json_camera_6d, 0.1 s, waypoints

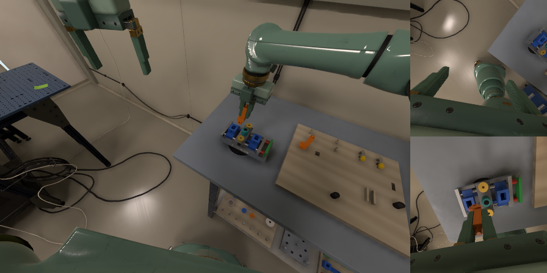R 137 -81 508, 0 63 78, 83 43 -35, 13. L -186 -156 324, 0 62 79, 98 15 -12, 110. Base. Camera 515, 0 -62 -78
{"right": {"position": [0.137, -0.081, 0.508], "rotation": [0.558, -0.647, 0.520, 0.830, 0.432, -0.353], "gripper": 0.013}, "left": {"position": [-0.186, -0.156, 0.324], "rotation": [0.191, -0.770, 0.608, 0.982, 0.151, -0.118], "gripper": 0.110}, "base": [0.000, 0.000, 0.000]}

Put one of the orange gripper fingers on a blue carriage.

{"right": {"position": [0.121, -0.078, 0.525], "rotation": [0.549, -0.650, 0.525, 0.836, 0.432, -0.339], "gripper": 0.000}, "left": {"position": [-0.186, -0.156, 0.323], "rotation": [0.191, -0.771, 0.608, 0.982, 0.150, -0.119], "gripper": 0.110}, "base": [0.000, 0.000, 0.001]}
